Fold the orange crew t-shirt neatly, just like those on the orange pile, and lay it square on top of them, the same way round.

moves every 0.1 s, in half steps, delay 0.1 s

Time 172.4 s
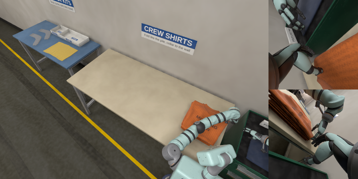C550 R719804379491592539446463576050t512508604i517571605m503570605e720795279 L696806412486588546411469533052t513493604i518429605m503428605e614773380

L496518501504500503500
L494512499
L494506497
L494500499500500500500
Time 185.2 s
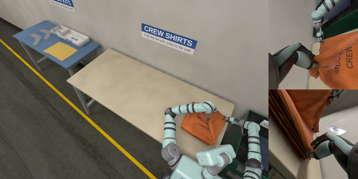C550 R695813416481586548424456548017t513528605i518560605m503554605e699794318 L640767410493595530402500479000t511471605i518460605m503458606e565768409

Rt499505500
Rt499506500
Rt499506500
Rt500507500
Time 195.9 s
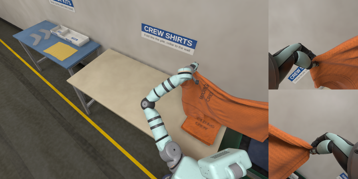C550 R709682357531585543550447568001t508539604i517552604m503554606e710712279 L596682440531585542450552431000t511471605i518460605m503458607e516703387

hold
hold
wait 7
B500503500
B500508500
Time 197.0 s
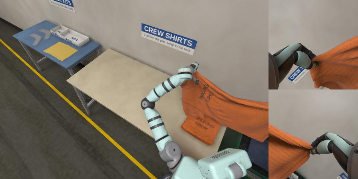C550 R709682357531585543550447568001t508539604i517552604m503554606e710712279 L596682440530585542450552431000t511471605i518460605m503458607e516703387

L496498499 B500514500
B501519500
L489500504500500498500 B501524500
B500529500
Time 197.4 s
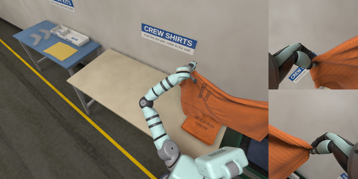C550 R706682359531585543550447568001t508539604i517552604m503554606e705712282 L592682443530585543450552431000t511471605i518460605m503458607e512703391

B500534500
B501538500
B501542500
B501547500
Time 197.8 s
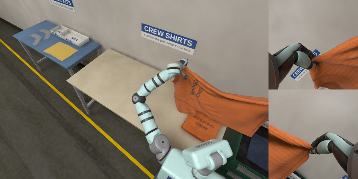C550 R693682369531585543550447568001t508539604i517552604m503554606e694712291 L580682452531585543450553431000t511471605i518460605m503458607e500703399

B501551500
B501555500
B501558500
B502560500
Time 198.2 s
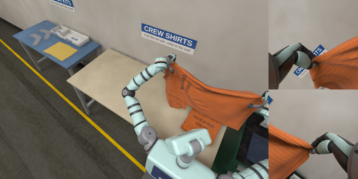C550 R676682382531585543550447568001t508539604i517552604m503554606e675712304 L562682466531585543450553431000t511471605i518460605m503458607e482703413

B502563500
B501566500
B501568500
B501569500
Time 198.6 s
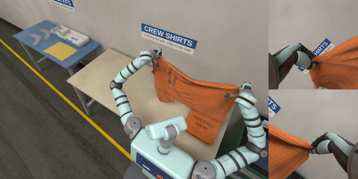C550 R653682399531585543550447568001t508539604i517552604m503554606e653712321 L540682483531585543450553431000t511471605i518460605m503458607e459703430

B501571500
B502572500
R498496498 B502572500
B501573501
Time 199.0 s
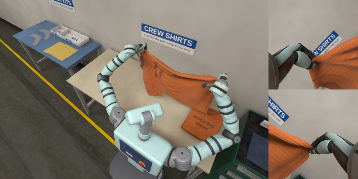C550 R627682418531585543550447568001t508539604i517552604m503554606e628712340 L514682501531585543450553431000t511471605i518460605m503458607e434703449

B501572501
B502572500
B502571500
B501569500
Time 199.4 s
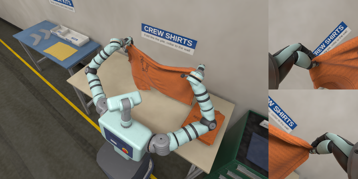C550 R601682438531585543550447568001t508539604i517552604m503554606e602712360 L487682521531585543450553431000t511471605i518460605m503458607e407703468

B501567500
B501565500
B501563500
B502560500
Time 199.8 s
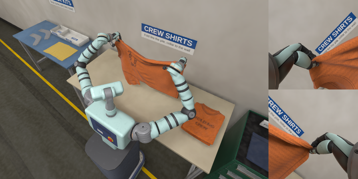C550 R576682456531585543550447568001t508539604i517552604m503554606e577712378 L463682539531585543450553431000t511471605i518460605m503458607e383703486

B502557500
B501554500
B501550500
B501546500
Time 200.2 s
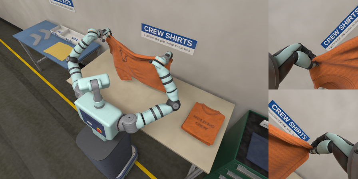C550 R556682472531585543550447568001t508539604i517552604m503554606e556712393 L442682555531585542450553431000t511471605i518460605m503458607e362703502

B501542500
B501538500
B500533500
B500528500
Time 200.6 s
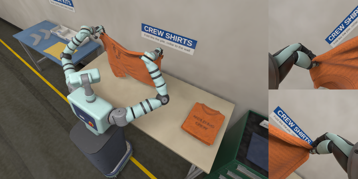C550 R540682483531585543550447568001t508539604i517552604m503554606e541712405 L427682566531585543450553431000t511471605i518460605m503458607e347703513

B501523500
B501518500
B500513500
B500508500
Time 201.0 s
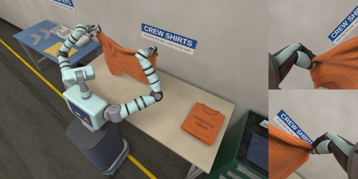C550 R531682490531585543550447568001t508539604i517552604m503554606e533712411 L418682573531585543450553431000t511471605i518460605m503458607e339703520

hold
hold
hold
hold
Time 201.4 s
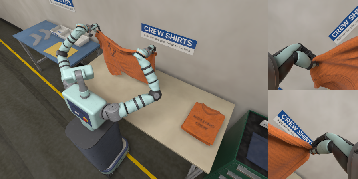C550 R530682491531585543550447568001t508539604i517552604m503554606e531712412 L417682574531585543450553431000t511471605i518460605m503458607e337703521

hold
hold
hold
hold
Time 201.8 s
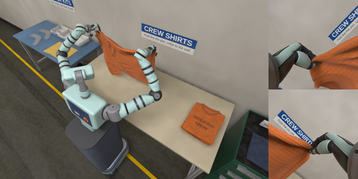C550 R530682491531585543550447568001t508539604i517552604m503554606e531712413 L417682574531585543450553431000t511471605i518460605m503458607e337703521

hold
hold
hold
hold
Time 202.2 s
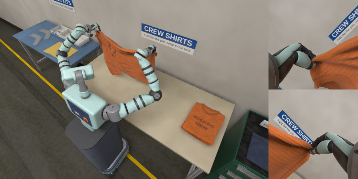C550 R530682491531585543550447568001t508539604i517552604m503554606e531712413 L417682574531585543450553431000t511471605i518460605m503458607e337703521

hold
hold
R512500504502500498500 L511500506502500498500
R524504514505500497500 L524504516505500497500
R531508521505500497500 L531508523505500497500
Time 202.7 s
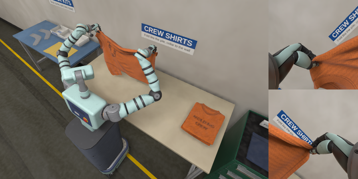C550 R532682492532584544549446568001t508539604i517552604m503554606e531712413 L418682575532584543450554432000t511471605i518460605m503458607e338704521

R535510524505500497500 L534508527507500497500
R538510526507500495500 L538508530507500495500
R542510529509500495500 L542510533507500495500
R546512529509500495500 L543512535509500495500
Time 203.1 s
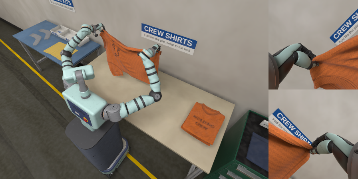C550 R541685498534581547548442566001t508539604i517552604m503554607e531717414 L427685582534582547452558434000t511471605i518460605m503458607e344706524

R550512532509500493500 L547512538509500493500
R551514534509500493500 L551512540509500493500
R553514536509500493500 L552514542511500494500
R553514536509500493500 L550514542511498492500
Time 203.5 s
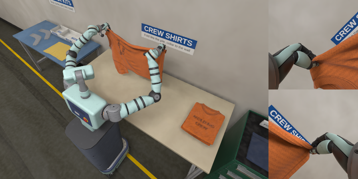C550 R552688507537577552545436562001t508539604i517552604m503554607e531721416 L438688592537577551454563438000t511471605i518460605m503458607e354710528

R553514534511500494500 L551512540509498491500
R549514534511500494500 L549512540509500493500
R547512534509500493500 L549512538509500493500
R546510531509500493500 L545510535509500493500
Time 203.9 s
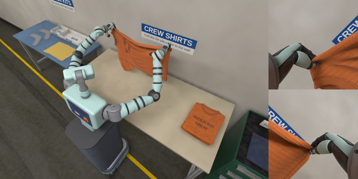C550 R565692515541572557542430558001t508539604i517552604m503554607e529724420 L450692602541572556458569442000t511471605i518460605m503458607e366713529

R544510531509500493500 L541510535509500493500
R538510526507502495500 L538510532509498495500
R533508523507502495500 L534506527509498495500
R530504519507500495500 L527504522507500495500
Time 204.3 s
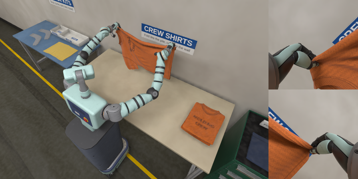C550 R575695523544567560539426554001t508539604i517552604m503554607e527723424 L460695611543567560460574446000t511471605i518460605m503458607e379714528

R524504516507500497500 L522504517505500495500
R511500506 L511500508
hold
hold
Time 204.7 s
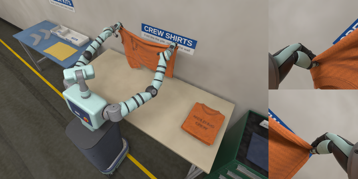C550 R579697526545564562538424552001t508539604i517552604m503554607e525722427 L465697615545565562462576448000t511471605i518460605m503458607e387713526

hold
hold
hold
R496498499 L497498495
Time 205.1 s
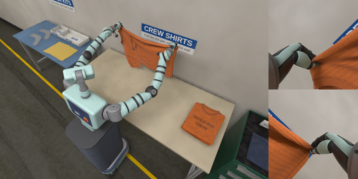C550 R579696526545564562538423552001t508539604i517552604m503554607e525722427 L464696615545564562462576448000t511471605i518460605m503458607e387713526

L495498495
hold
hold
hold
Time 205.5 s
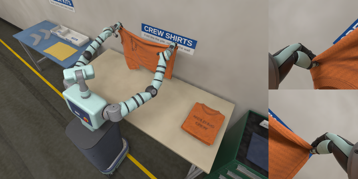C550 R579696526545564562538423552001t508539604i517552604m503554607e525722428 L464697615545564562462576448000t511471605i518460605m503458607e387713526

hold
hold
hold
hold
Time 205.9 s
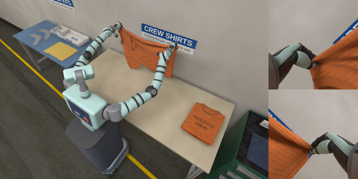C550 R579697526545564562538423552001t508539604i517552604m503554607e525722428 L464696615545564562462576448000t511471605i518460605m503458607e387713526

hold
hold
hold
hold
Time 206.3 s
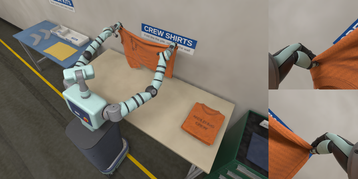C550 R579696526545564562538423552001t508539604i517552604m503554607e525722428 L464696615545564562462576448000t511471605i518460605m503458607e387713526

hold
hold
hold
hold
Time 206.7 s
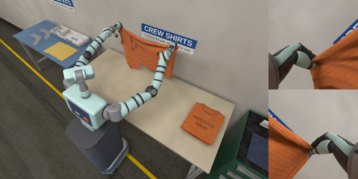C550 R579697526545564562538423552001t508539604i517552604m503554607e525722428 L464696615545564562462576448000t511471605i518460605m503458607e387713526

hold
hold
hold
hold
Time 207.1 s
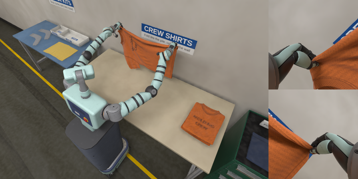C550 R579696526545564562538423552001t508539604i517552604m503554607e525722428 L464696615545564562462576448000t511471605i518460605m503458607e387713526

hold
hold
hold
hold
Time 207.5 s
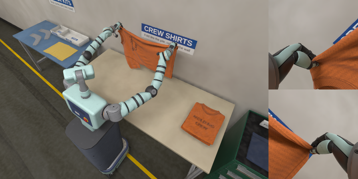C550 R579696526545564562538423552001t508539604i517552604m503554607e525722428 L464696615545564562462576448000t511471605i518460605m503458607e387713526

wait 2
R490506486498500502500 L490506486500500502500
R483514477495500503500 L485516478497500504500
R478518470495500505500 L480522473493500503500
R475522466493500505500 L477524468493500505500e458518510
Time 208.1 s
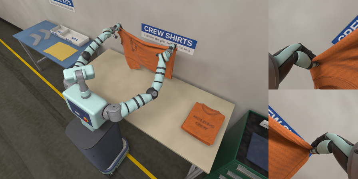C550 R577699523544567560539425554001t508539604i517552604m503554607e526725425 L462699612544566561461575446000t511471605i518460605m503458607e383716528

R475526466493498507500 L477526468493500505500
R477526464493498507500 L479526468493500505500
R477528466493500507500 L481528469493502505500
R477530466493500509500 L480530471491502503500
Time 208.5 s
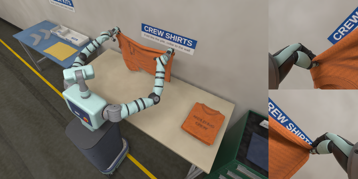C550 R572706516541571557542430557001t508539604i517552604m503554607e530731418 L458706606541570558459571443000t511471605i518460605m503458607e373720530

R475532464493500509500e511518467 L475534468491500503500i497520489
R474534462493500509500 L473536464491500505500
R472538459492498511500 L474536462491500505500
R472540457492498511500 L474538462491500505500
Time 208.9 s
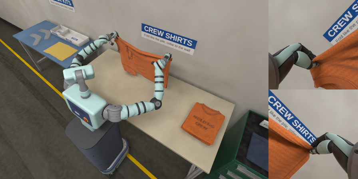C550 R566714508536577553547436561001t508539604i517552604m503554607e533736410 L453714599539575554457566439000t511471605i518460605m503458607e364724530

R472542457492500511500 L472542461491502507500
R470544457492500511500 L472544461491502507500
R468544457492498511500 L470546459491500505500
R470544457492498511500 L470546459491500505500
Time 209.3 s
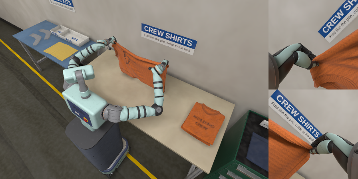C550 R559724499530582549551443564001t508539604i517552604m503554607e534742401 L447724590536579549454561435000t511471605i518460605m503458607e355728530

R470544457492498511500 L470544459491500505500
R470546457492498513500 L470546459491500505500e461506490
R470548455490498513500 L470548459491502505500e463504490
R469550453490498513500 L470550457491502505500e461508488
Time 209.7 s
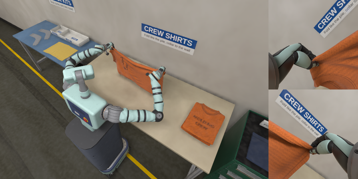C550 R553735490522587545555451568001t508539604i517552604m503554606e535746391 L440735581533583545452556432000t511471605i518460605m503458607e345731528

R468552455492500513500 L468552455491500505500
R468552455492500511500 L467552454491500505500
R467554450492498513500 L467554454489500504500
R467554450492496513500 L467556454489500504500
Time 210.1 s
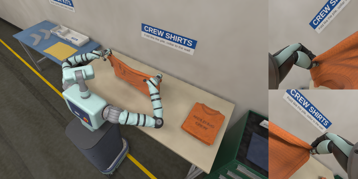C550 R545748480514590540558459571001t508539604i517552604m503554606e534750380 L433748572531587540450550429000t511471605i518460605m503458607e336733524

R467554452490498513500 L467556454489502506500
R469552453490498513500 L466552456489502506500
R468552455492498511500 L468552457491500505500
R468552455492498511500 L468552455491500505500
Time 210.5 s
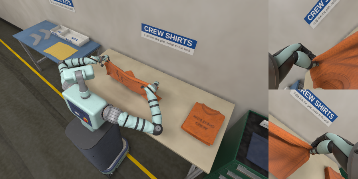C550 R538761469505594535560469574001t508539604i517552604m503554606e532752369 L426761562528590533448543426000t511471605i518460605m503458607e328734520

R469552453492498511500 L468550455489500504500
R469550453492498511500 L470548457489500504500
R470548457492498511500 L470548459489500504500
R472546459492498511500 L470546459489500504500
